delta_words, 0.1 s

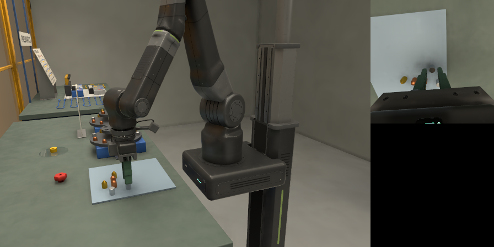R -176 373 752, 0 100 0, 35 0 -94, 26. Base. Camera 417, -1 27 96, 100 2 0

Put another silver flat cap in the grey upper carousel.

R down 14
